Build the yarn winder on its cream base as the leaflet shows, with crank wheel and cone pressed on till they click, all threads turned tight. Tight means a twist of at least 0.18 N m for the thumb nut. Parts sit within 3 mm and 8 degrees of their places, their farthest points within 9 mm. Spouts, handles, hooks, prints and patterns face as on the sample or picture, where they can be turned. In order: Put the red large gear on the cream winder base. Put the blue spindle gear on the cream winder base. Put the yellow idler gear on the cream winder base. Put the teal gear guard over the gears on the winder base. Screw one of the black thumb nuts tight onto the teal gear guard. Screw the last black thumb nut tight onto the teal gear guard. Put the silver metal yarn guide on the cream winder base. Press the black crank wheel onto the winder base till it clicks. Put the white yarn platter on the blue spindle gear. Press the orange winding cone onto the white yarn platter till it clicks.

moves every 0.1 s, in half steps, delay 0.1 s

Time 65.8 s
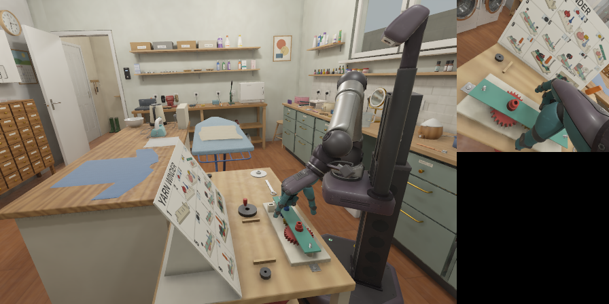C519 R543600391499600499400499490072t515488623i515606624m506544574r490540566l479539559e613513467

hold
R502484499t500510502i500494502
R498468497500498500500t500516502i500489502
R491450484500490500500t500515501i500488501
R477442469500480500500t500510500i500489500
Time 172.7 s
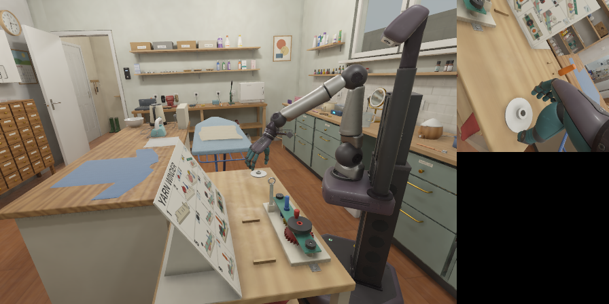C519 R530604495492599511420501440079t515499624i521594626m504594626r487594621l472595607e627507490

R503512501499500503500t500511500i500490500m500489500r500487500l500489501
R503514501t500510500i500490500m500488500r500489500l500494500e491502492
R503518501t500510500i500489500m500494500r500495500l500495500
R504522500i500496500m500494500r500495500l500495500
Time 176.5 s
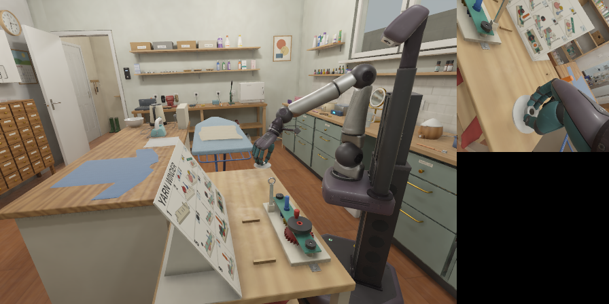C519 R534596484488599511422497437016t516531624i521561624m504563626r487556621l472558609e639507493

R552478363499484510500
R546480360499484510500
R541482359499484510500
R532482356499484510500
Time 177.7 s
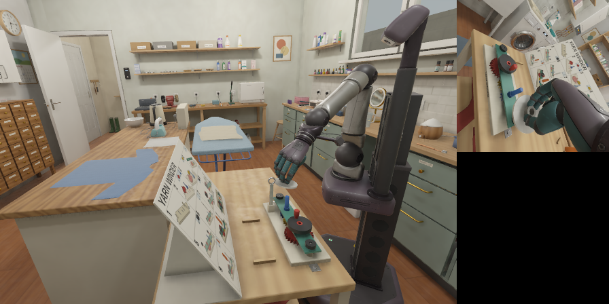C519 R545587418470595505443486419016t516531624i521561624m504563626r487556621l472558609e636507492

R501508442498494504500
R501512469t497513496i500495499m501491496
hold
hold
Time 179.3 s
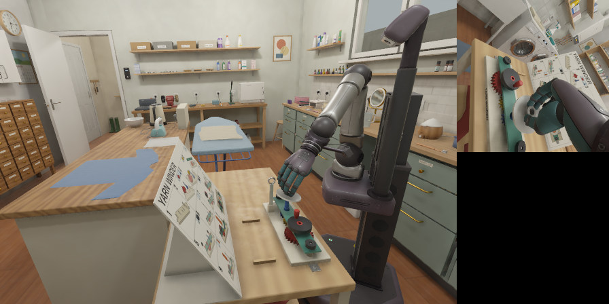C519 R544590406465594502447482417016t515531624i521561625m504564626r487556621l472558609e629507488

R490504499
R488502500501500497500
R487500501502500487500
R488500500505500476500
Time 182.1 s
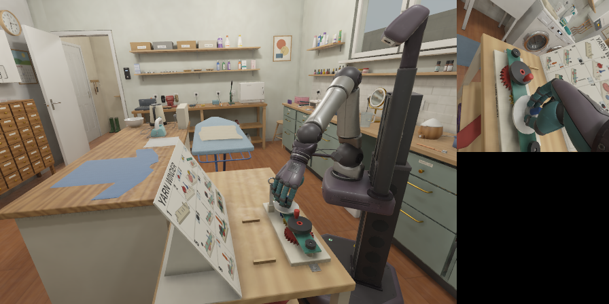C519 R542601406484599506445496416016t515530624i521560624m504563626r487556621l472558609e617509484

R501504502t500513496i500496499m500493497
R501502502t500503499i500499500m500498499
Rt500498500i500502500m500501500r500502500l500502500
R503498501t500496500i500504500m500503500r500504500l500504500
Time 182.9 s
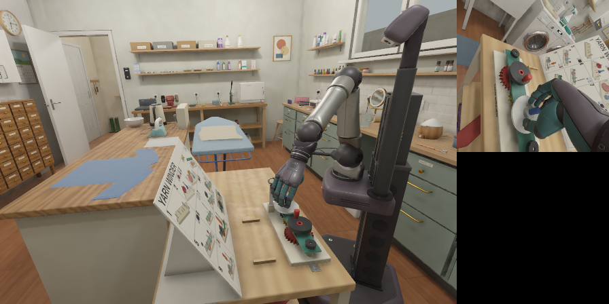C519 R542599406484599506445497417038t515520624i521572625m504575625r487570621l472570610e618509484

R441432546497518499500i500502500
R415448565496524498500m500499500
R396470579495532496500
R388486586495534496500
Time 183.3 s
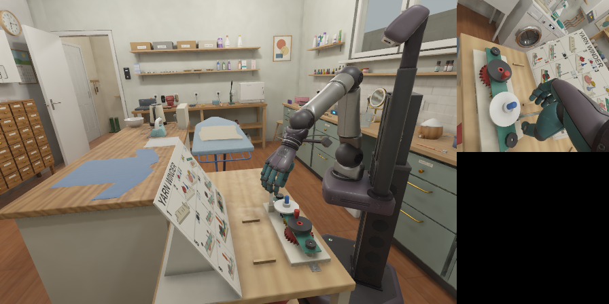C519 R533589413486599506437496422045t515517624i521576625m504577625r487577621l473579610e619508486

R383494589495536496500
R383496589496536498500
R382498592496536498500e446516490
R382498592496536498500e443518489
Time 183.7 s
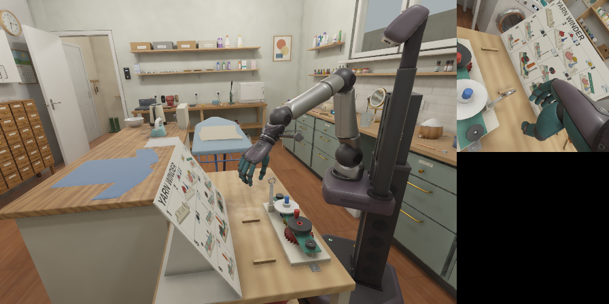C519 R515588426490599506424496436044t515517624i521576625m504576625r487577621l473579610e613510486

R382498592494536497500e438522489
R383498589494536497500
R384498591496534498500
R384498591496536498500
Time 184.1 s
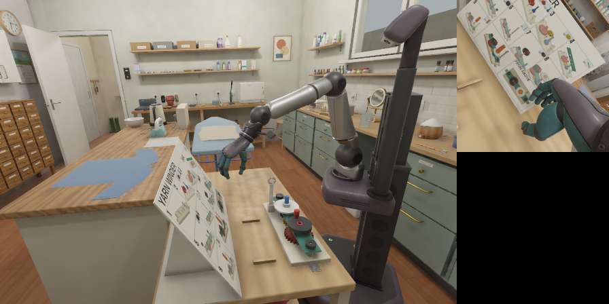C519 R496588440493600505413496452044t515517624i521576625m504576625r487577621l473579610e603513485

R384498591496536498500
R384498591495536499500
R383498589496536498500
R384498591496536498500
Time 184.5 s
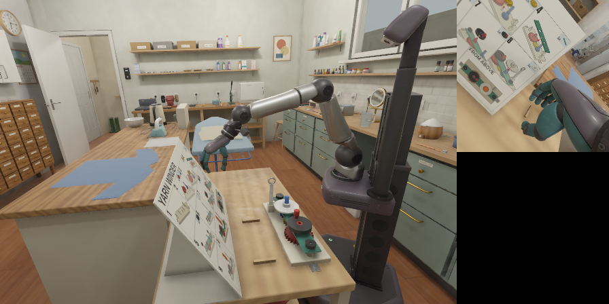C519 R478588453496600504405497469044t515517624i521576625m504576625r487577621l473579610e592519484

R383498589496536498500
R385498590495534499500
R395498582495532499500
R406498573496528498500
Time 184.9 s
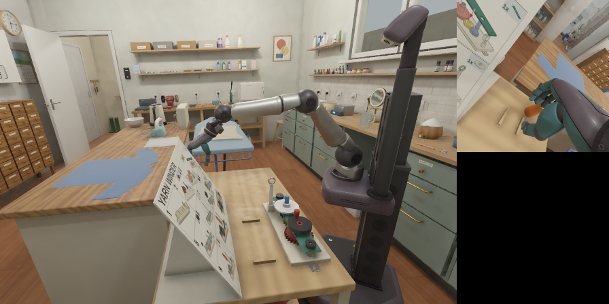C519 R459588467498600502401499488044t515517624i521576625m504576625r487577621l473579610e577529484

R429498557497522499500
R450498541497516499500
R473496525498510501500
R487496514
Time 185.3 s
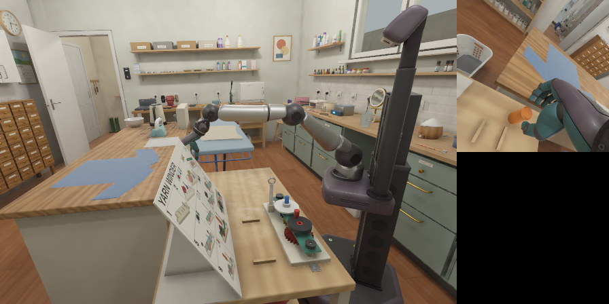C519 R448588475500600500400500500044t515517624i521576625m504576625r487577621l473579610e565542485

hold
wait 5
R504496500
hold
hold
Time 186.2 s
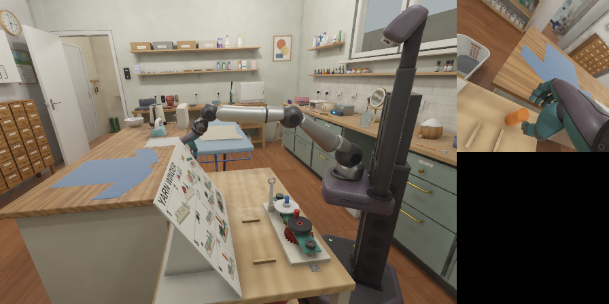C519 R447588477499600500400499501044t515517624i521576625m504576625r487577621l473579610e563545486

hold
hold
R504512500
R507526500
R507544500
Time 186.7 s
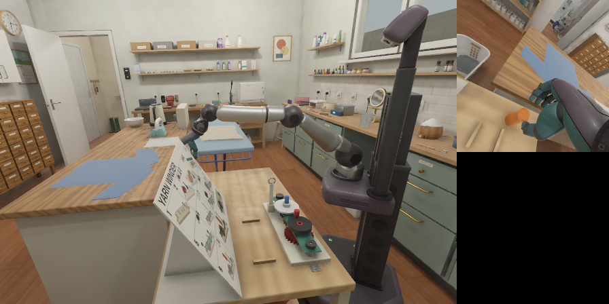C519 R447588476499600500400499501044t515517624i521576625m504576625r487577621l473579610e563545486

R507554500501500497500
R505554501
R503546501
R503530501
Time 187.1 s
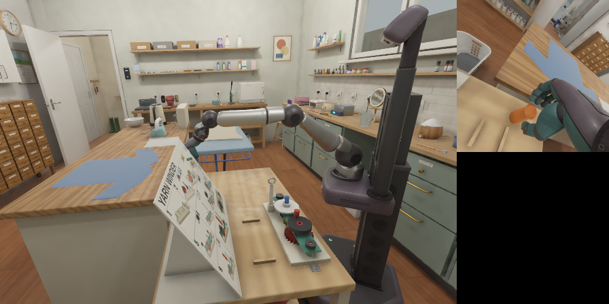C519 R447596476500600500400500501044t515517624i521576625m504576625r487577621l473579610e564544485

R503516501
hold
hold
hold
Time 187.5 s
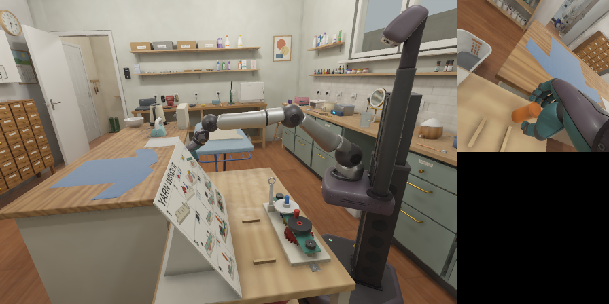C519 R447599476501600500400501501044t515517624i521576625m504576625r487577621l473579610e563544485

hold
Rt500512500i500489500m500489500r500488500l500490500
hold
Rt500511500i500488500m500488500r500488500l500490499
Rt500509500i499495500m500495500l500494500
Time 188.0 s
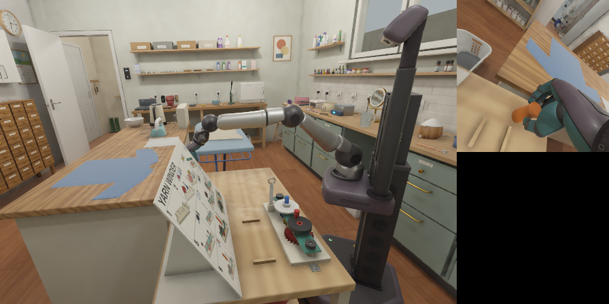C519 R447600476501600500400501501026t515526624i522567625m504567625r487567621l473570610e563544485

Rt500502500i499499500m500500499r500497500l500495500
Rt501511497i499496498m500499499
Rt502518494i500491497m500496498
Rt502519493i500489496m500494498
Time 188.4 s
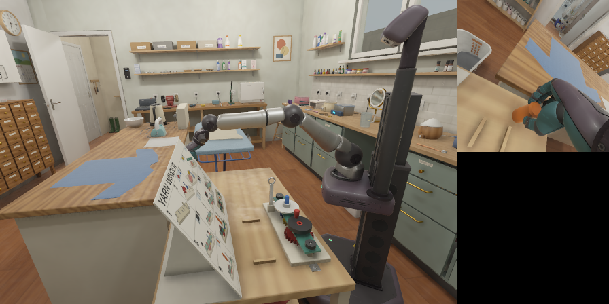C519 R447599476501600500400501501024t515528624i521567625m504567625r487563621l473565609e563544485

Rt502519494i500486497m500492498r500497500l500497500
Rt501512497i499490498m500493499
Rm501493498
Rm501494498
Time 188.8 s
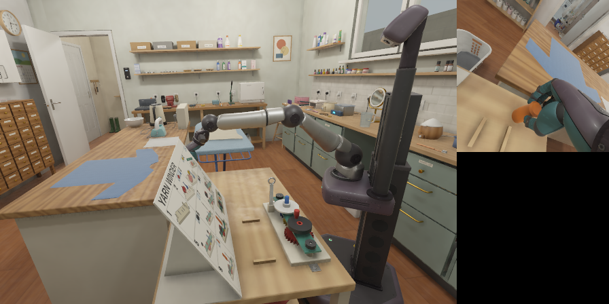C519 R447599476501600500400501501023t515528624i521566626m503566626r487560621l472562609e563544485

hold
hold
R503482501
R503464501
R503432501
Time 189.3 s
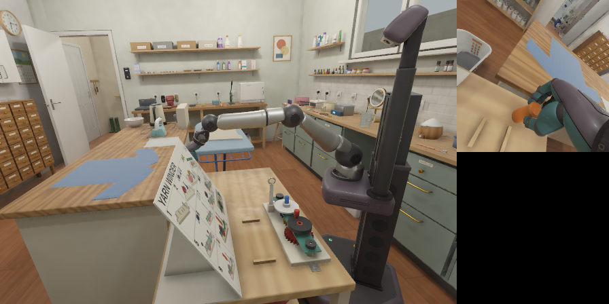C519 R447599476501600500400501501023t515528624i521566626m504566625r487560621l472562609e563544485

R506408499
R517390490500496500500
R535388477499490498500
R563408454498478497500
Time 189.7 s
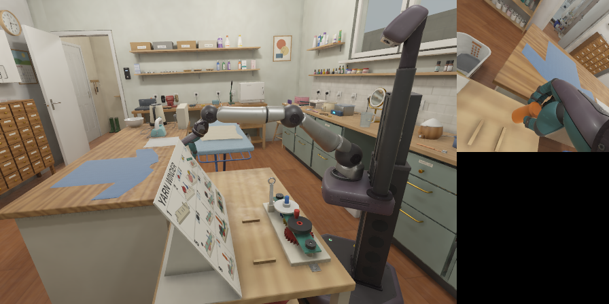C519 R448588476501600500400501501023t515528624i521566626m504566625r487560621l472562609e563544485

R588434433497468495500
R607456417499460494500
R614466409499458494500
R617472407499456494500t501515495
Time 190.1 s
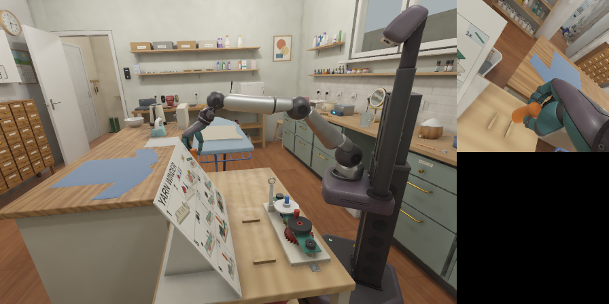C519 R459576467503600500401503487023t515528624i521566626m504566625r487560621l472562609e572534485

R617472407498456492500t500514496m500495498
R618472408498456492500t501516495i500490497
R618472408498456492500t501518495i500489497m500494498
R618472408498456492500t502520494i499488496m500493497
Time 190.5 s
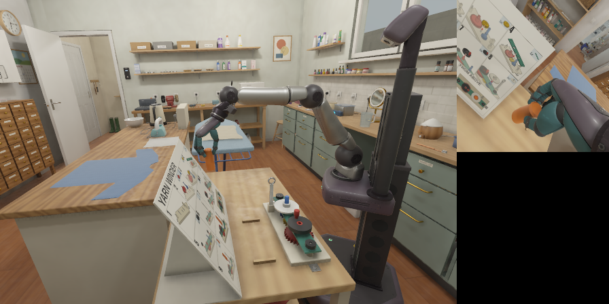C519 R476571453506600500407506464023t515528624i521566626m504566625r487560621l472562609e584523485

R618472408499456491500
R617472407499456491500t502517495i499489497r500499500l500499500
R617470407498458492500t501515496i500490497m501493498
R617472407498458492500i500491498m501494499
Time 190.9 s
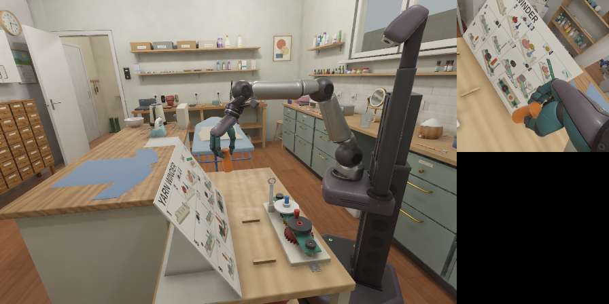C519 R494567439510599502418509443022t514528624i521565625m503566625r487560621l472562609e593518485

R618472408498458492500t501517495i499490497m501493498
R618472408498456492500t501514497i499491498m500493498
R618472408498456492500
R616472409498456492500t502514496
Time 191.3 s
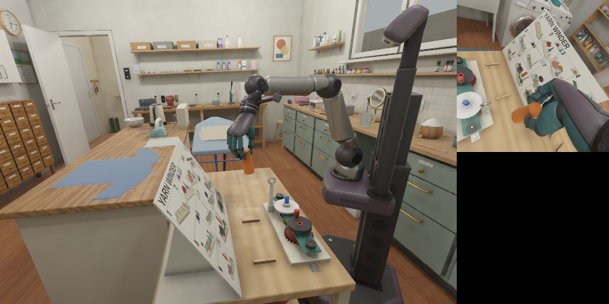C519 R512563424514599503433512426023t514528624i521566626m504566626r487559621l472561609e600515485

R616476409498456492500t502515496
R604496416498462492500m501494498
R591524429499466494500
R561556453499478494500
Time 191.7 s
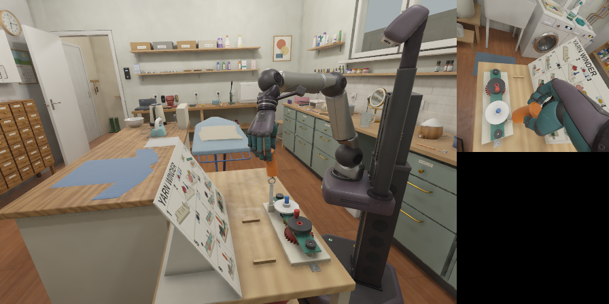C519 R529560410517598506453513413023t515528624i521565626m504566626r487559621l472561609e603513484

R534578475
R516578491
R506564499
R503538501
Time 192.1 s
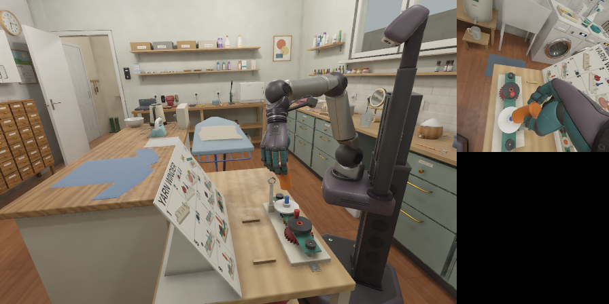C519 R537570404519598507462514409023t515528624i521565626m504566626r487559621l472561609e603513483

hold
hold
R503502501
hold
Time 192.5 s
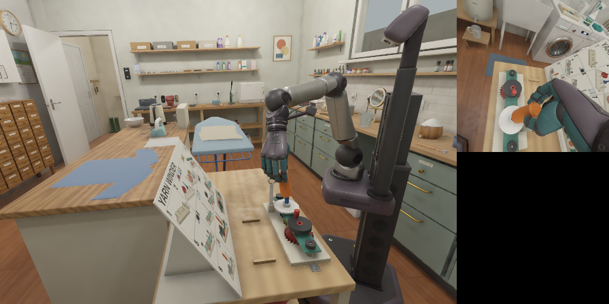C519 R537575404519598507462514409023t515528624i521565626m504566626r487559621l472561609e603513483

hold
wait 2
R502500503
R502504503
R503510505
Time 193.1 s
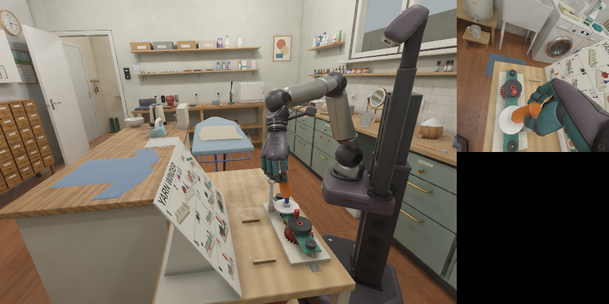C519 R537575404519598507462514409023t515528624i521565626m504566626r487559621l472561609e603513483

R502512503498500501500
R504514502
R506510503
R509508504
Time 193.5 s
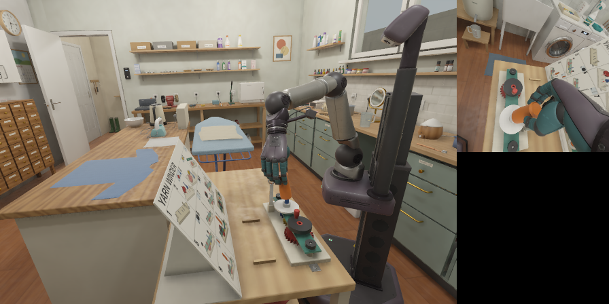C519 R537577404519598507462513409023t515528624i521565626m504566626r487559621l472561609e603513483

R512504505
R515504505
R517504506499500505500t502517495i499490497m500493497
R518500508495500515500t502515496i499491497
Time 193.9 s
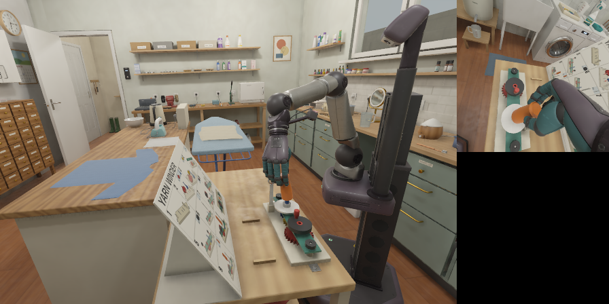C519 R538579405518598506462513409023t515528624i521565626m504566626r487559621l472561609e604513484

R519498510491500521500
R522500510490500527500
R521502509490500527500
R516506507492500523500
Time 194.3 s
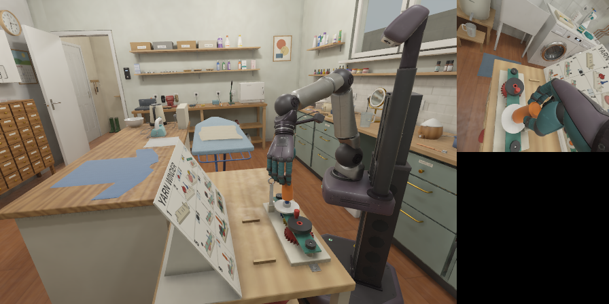C519 R541579406508600502461505408023t515527624i521565625m504565625r487559621l472561609e610511486

R509508504495500515500
R504510502
R501510502498500504500
R501510502
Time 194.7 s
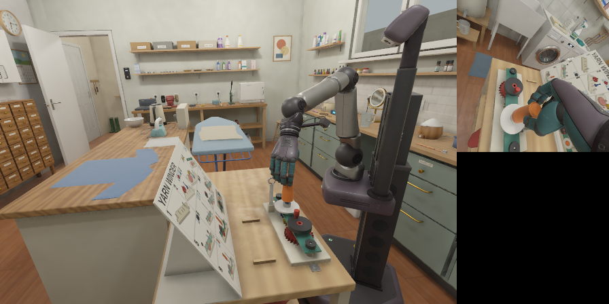C519 R542580406500600500460499408023t515527624i521565625m504565625r487559621l472561609e616509488

R503512501
R503512501
R503512501
R501510502
